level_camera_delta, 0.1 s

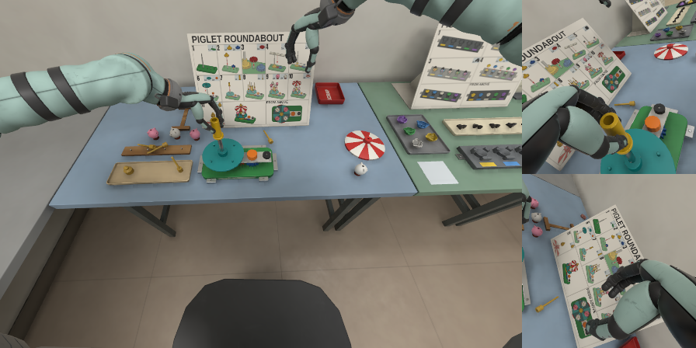R 93 229 465, -1 100 0, -59 0 81, 41, tips 12 12 104, 20 66 105, 5 66 105. L -121 345 375, 35 92 -19, -51 1 -86, 14, tips 14 -25 104, 20 -50 105, 5 -52 105. Base. Head 1 46. Camera 518, 0 84 54, 100 0 0

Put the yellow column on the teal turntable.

R500500500500500500501t500500500m500500500 L499502500500500500486t502487496i499507498m500506497 B500500500
